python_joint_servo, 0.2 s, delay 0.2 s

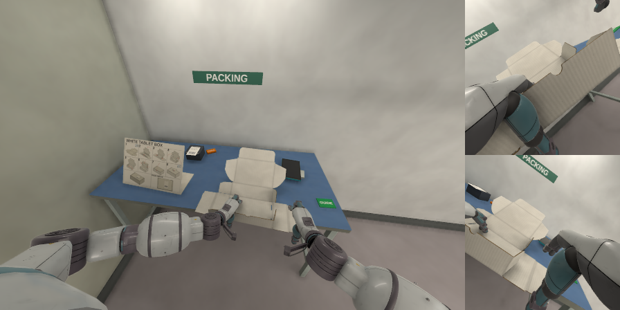R joints 34 50 -59 126 -10 -61 69, 578 -125 903, 40 6 -91, 90 13 41, 119, tips 22 -14 152, 29 127 154, 6 129 155. L joints 37 49 -66 109 -16 -48 79, 624 160 792, 39 -5 -92, -91 13 -39, 119, tips 21 12 152, 30 -130 153, 6 -130 155. Torso joints 554. Base. Head 17 36. Camera 129 25 1551, 78 23 -58, 29 -96 0
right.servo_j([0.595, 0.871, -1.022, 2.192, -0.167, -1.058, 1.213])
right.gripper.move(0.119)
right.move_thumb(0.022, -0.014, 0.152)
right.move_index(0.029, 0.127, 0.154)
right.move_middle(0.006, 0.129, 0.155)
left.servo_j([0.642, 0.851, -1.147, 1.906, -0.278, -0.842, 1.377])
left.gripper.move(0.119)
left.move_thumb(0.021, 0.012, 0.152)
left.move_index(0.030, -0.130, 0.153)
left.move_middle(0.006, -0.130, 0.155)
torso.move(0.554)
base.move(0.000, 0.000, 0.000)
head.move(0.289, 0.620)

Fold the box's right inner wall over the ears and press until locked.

right.servo_j([0.599, 0.869, -1.021, 2.190, -0.163, -1.059, 1.210])
right.move_thumb(0.021, -0.014, 0.152)
right.move_index(0.030, 0.129, 0.154)
right.move_middle(0.006, 0.130, 0.155)
left.servo_j([0.665, 0.849, -1.162, 1.890, -0.204, -0.842, 1.347])
left.gripper.move(0.102)
left.move_thumb(0.022, 0.008, 0.153)
left.move_middle(0.006, -0.120, 0.156)
